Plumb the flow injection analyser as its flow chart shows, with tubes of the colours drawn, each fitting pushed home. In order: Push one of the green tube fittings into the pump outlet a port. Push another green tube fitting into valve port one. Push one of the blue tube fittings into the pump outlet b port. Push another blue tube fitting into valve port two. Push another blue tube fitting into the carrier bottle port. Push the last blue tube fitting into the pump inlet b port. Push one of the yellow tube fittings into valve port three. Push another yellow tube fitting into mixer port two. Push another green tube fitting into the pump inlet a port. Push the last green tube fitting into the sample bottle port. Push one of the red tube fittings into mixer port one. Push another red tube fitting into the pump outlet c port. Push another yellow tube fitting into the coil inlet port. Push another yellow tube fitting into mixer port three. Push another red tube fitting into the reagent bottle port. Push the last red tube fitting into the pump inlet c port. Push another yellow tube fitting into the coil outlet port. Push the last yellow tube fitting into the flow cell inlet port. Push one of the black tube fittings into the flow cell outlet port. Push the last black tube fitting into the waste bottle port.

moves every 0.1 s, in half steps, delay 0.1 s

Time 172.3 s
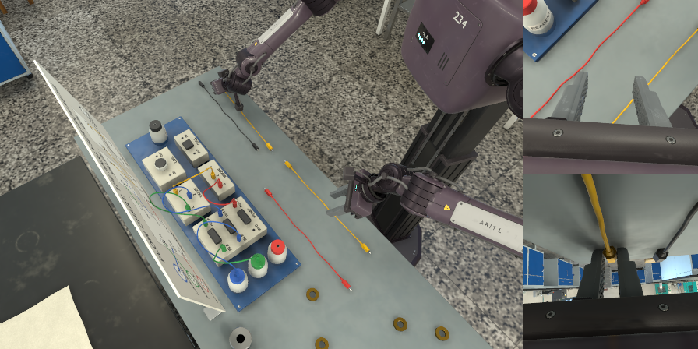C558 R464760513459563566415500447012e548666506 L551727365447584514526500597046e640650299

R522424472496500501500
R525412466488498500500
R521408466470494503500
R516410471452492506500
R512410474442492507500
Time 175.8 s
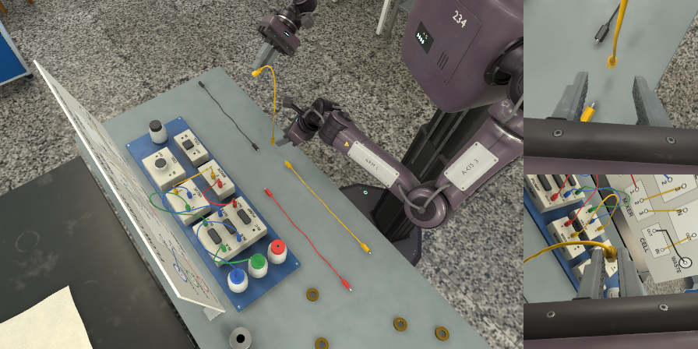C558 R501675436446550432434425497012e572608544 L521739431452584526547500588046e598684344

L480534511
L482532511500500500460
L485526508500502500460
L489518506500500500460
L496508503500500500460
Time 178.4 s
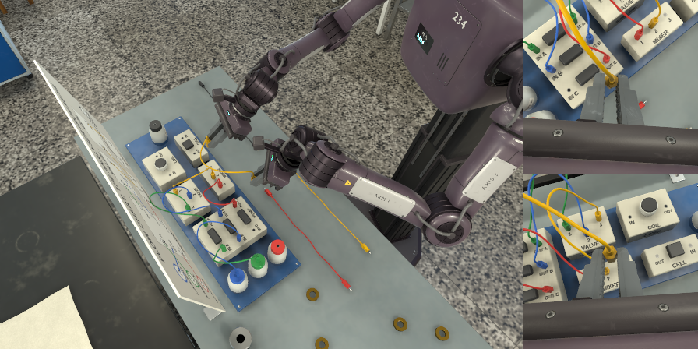C558 R469707401437575480465495593012e557682485 L499710373446584507511499599011e600680334

R492510491495512493500 L496492472500492500500
R497502496
L502498500
hold
hold
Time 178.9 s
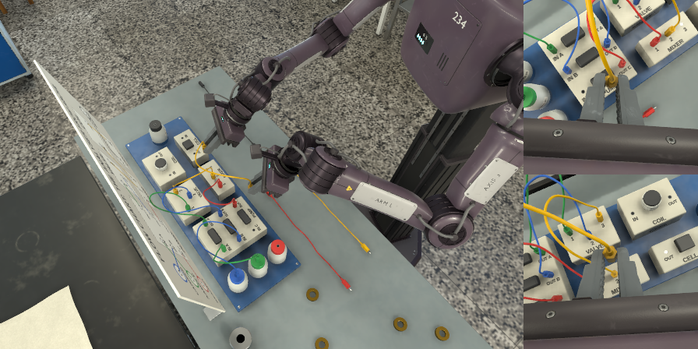C558 R467709399439577482472500596012e556681479 L498709368445584504506500600011e600680332

hold
R502498502
R501498504 L502498502
L501498504
hold
L502498502
hold
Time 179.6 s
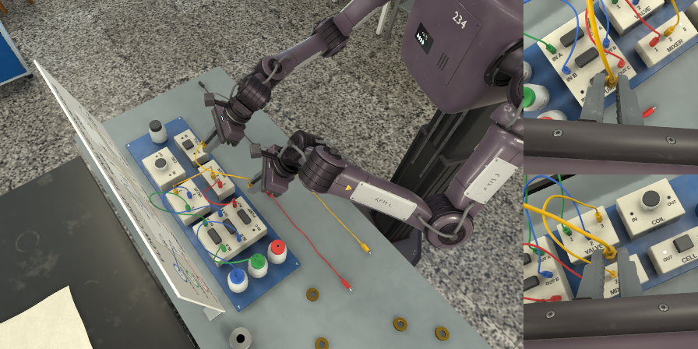C558 R466709400439577482472500596012e556682479 L498709368445584504506500600011e600680333

hold
B501495503
B503485510
B505474518
B506465524
B508457528
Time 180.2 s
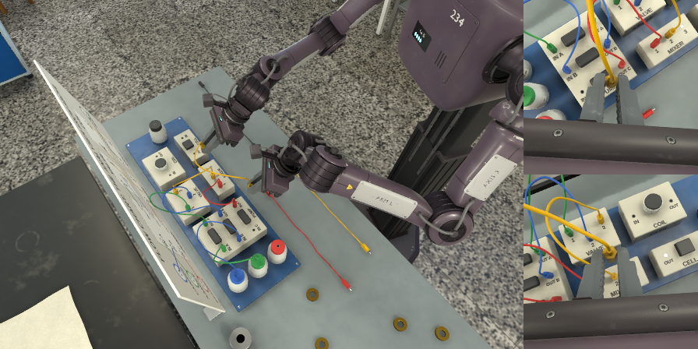C558 R465709399439577481469499595012e551681482 L497709369445584503503499600011e600680337

B510450533
B511445537
B511442540
B512441541
B512442540
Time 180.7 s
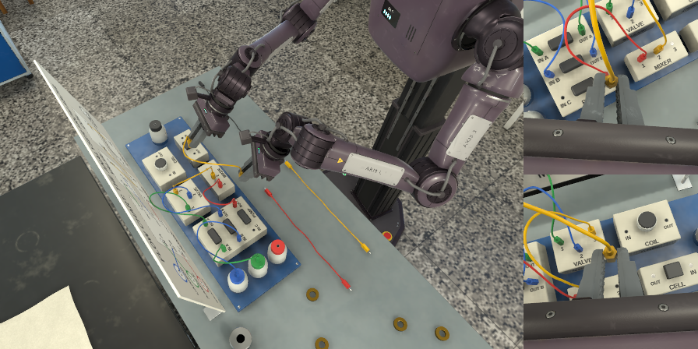C558 R455709404443577473457500590012e531681496 L491709378445584495490499600011e598680359

B512444538
B510448535
B509454532
B508461527
B506469521
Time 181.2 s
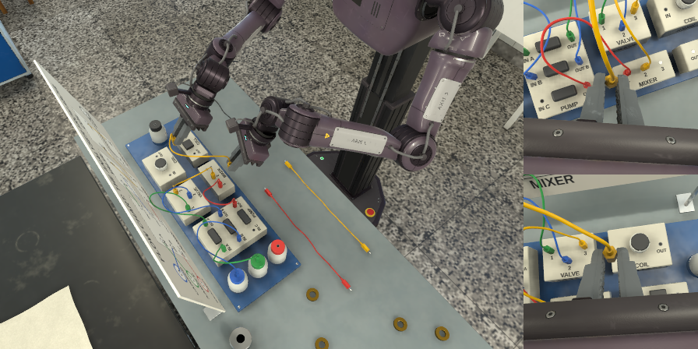C558 R444710406447577465445500583012e507681508 L484709385447584487476500597011e593680381

B503479514
B501490507
hold
hold
hold
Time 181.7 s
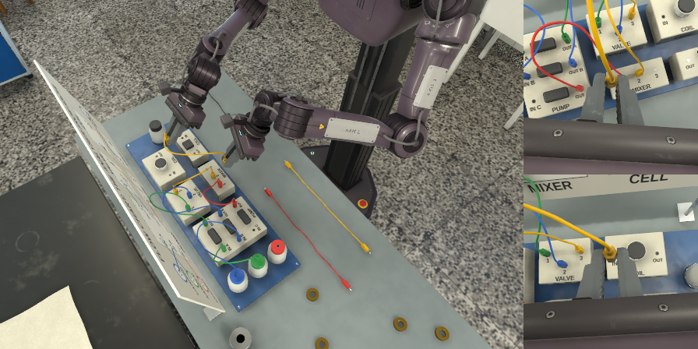C558 R441709406449577462441500581012e498681511 L481709387447584485472500596011e590680388

hold
hold
hold
hold
hold
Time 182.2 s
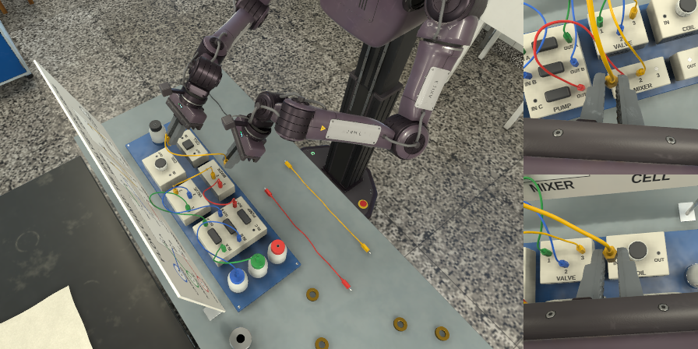C558 R441709406449577463441500581012e498681511 L482709387447584485472500596011e590680388

hold
R495528497 L503498504
R487560492 L501498508
R480582491
R478590489 L501498504
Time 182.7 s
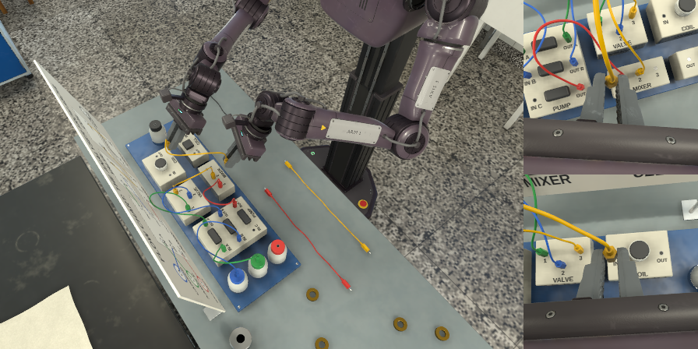C558 R440716405449578463441500581012e497681510 L482709388447584485472500596011e590680388

R482584491498500500500
R489570494
R497552496
R502536500
R503518504
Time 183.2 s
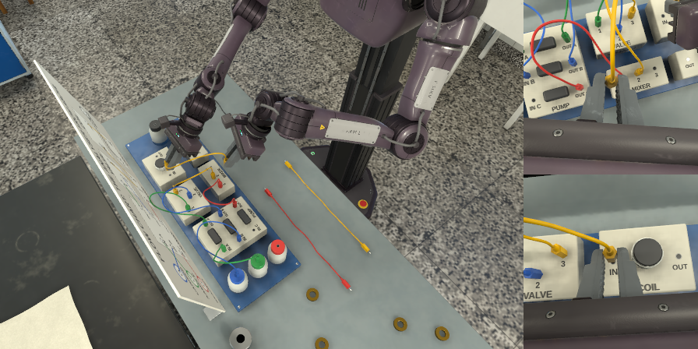C558 R436737402449577463441500581012e497680506 L482709388447584485472500596011e590680389

hold
hold
hold
R500504500
R500512500
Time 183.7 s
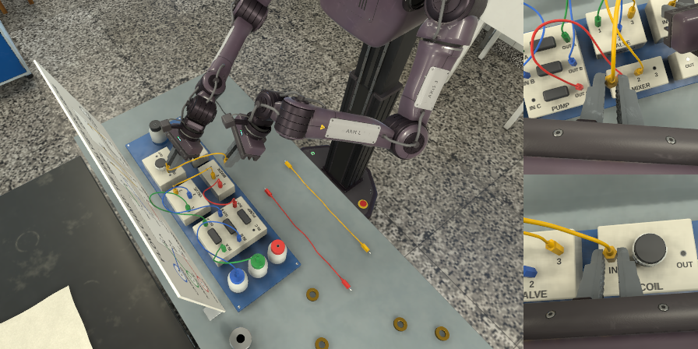C558 R436740402449577462441500581012e497680506 L482709388447584485472500596011e590680389

R502520502
R505524503
R505524505
R507530505
R509528505
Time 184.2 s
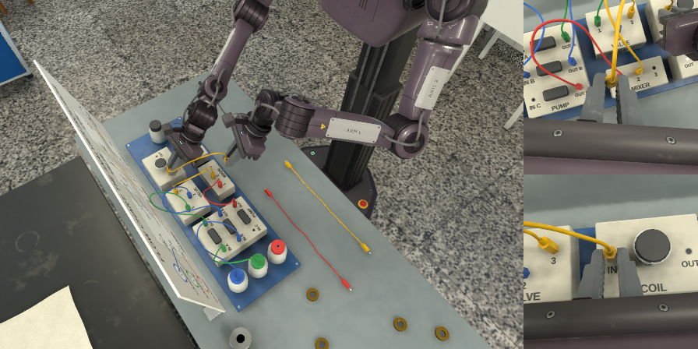C558 R435744402447576462441500581012e498680505 L482709388447584485472500596011e590680389

R507524505
R507510503
R505502503
R504500501
hold
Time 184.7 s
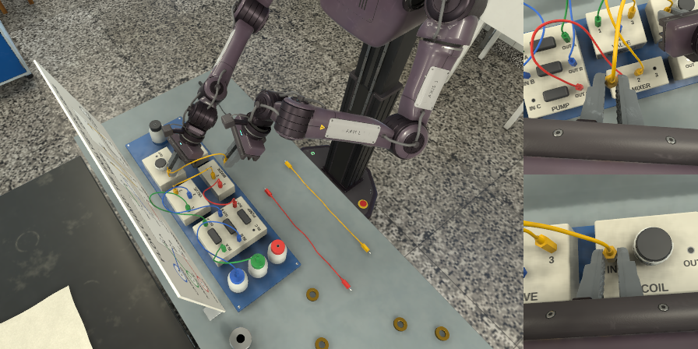C558 R435745402448577462441500581012e498680504 L481709388447584485472500596011e590680388

hold
R502496502500500500500
hold
hold
hold
R504498501500500500510 L501498504
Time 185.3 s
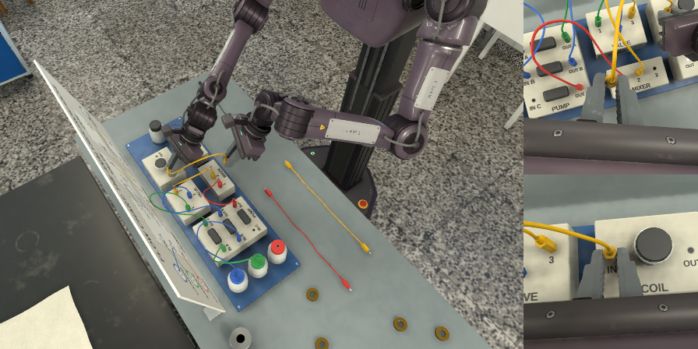C558 R435745402448577463441500581012e498680504 L482709388447584485472500596011e590680389

R504498501500500500508 L499500506
L497500507
L497500507
L497502507
R503494506 L497502509
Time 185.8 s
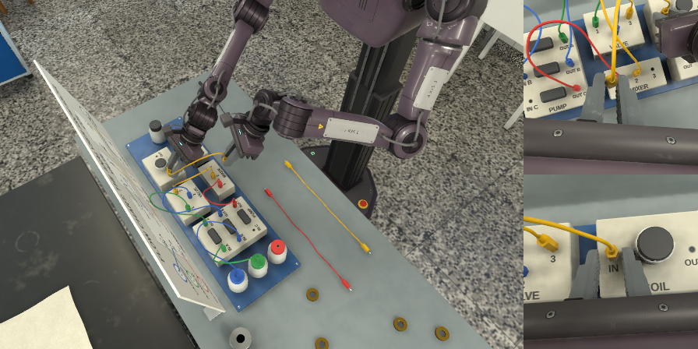C558 R436745402449577463441500581020e498680504 L481710389447584485472499596011e589680389

R512474512 L497500509
R524450521 L497500507498500500500
R530424524 L497500507
R530406525500500500503 L495500509
R520394521 L488504516
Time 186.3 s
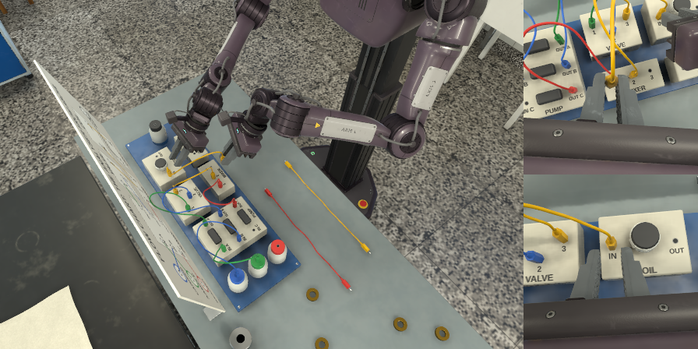C558 R441732406449577463441500581020e499682511 L479711390447584484472500596011e589680389

R508394523 L478512526
R499422555 L453526548
R498458589 L434542569500502500500
R498484604 L440562568
R498494600e534512561 L458578551
